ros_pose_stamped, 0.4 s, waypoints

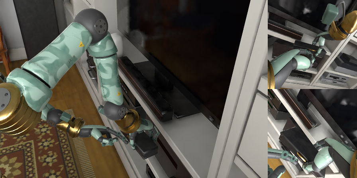R 358 -335 27, -2 1 -100, 81 -58 -2, 44, tips 13 11 105, 18 68 105, 3 68 105. L 298 -257 22, -49 -79 -37, -86 50 9, 0, tips 28 -65 80, 24 -93 101, 4 -34 54. Camera -179 -530 603, 77 32 -55, 39 -92 0
right_pose: {position: {x: 0.3577, y: -0.3345, z: 0.0275}, orientation: {x: -0.889, y: -0.458, z: 0.005, w: 0.008}}
right_gripper: {position: 0.0436}
right_thumb: {thumb_x: 0.0129, thumb_y: 0.0115, thumb_z: 0.1045}
right_index: {index_x: 0.0175, index_y: 0.0677, index_z: 0.1051}
right_middle: {middle_x: 0.0032, middle_y: 0.0677, middle_z: 0.1051}
left_pose: {position: {x: 0.2985, y: -0.2575, z: 0.0219}, orientation: {x: 0.437, y: -0.703, z: 0.248, w: 0.504}}
left_gripper: {position: 0.0000}
left_thumb: {thumb_x: 0.0277, thumb_y: -0.0653, thumb_z: 0.0798}
left_index: {index_x: 0.0239, index_y: -0.0929, index_z: 0.1015}
left_middle: {middle_x: 0.0043, middle_y: -0.0338, middle_z: 0.0539}

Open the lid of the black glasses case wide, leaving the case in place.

right_pose: {position: {x: 0.3576, y: -0.3342, z: 0.0281}, orientation: {x: -0.889, y: -0.458, z: 0.005, w: 0.008}}
right_gripper: {position: 0.0291}
right_thumb: {thumb_x: 0.0160, thumb_y: 0.0485, thumb_z: 0.0924}
right_index: {index_x: 0.0170, index_y: 0.0417, index_z: 0.0982}
right_middle: {middle_x: 0.0036, middle_y: 0.0528, middle_z: 0.1012}
left_pose: {position: {x: 0.3049, y: -0.2661, z: 0.0223}, orientation: {x: 0.437, y: -0.703, z: 0.248, w: 0.504}}
left_thumb: {thumb_x: 0.0276, thumb_y: -0.0652, thumb_z: 0.0797}
left_index: {index_x: 0.0239, index_y: -0.0927, index_z: 0.1015}
left_middle: {middle_x: 0.0045, middle_y: -0.0339, middle_z: 0.0544}
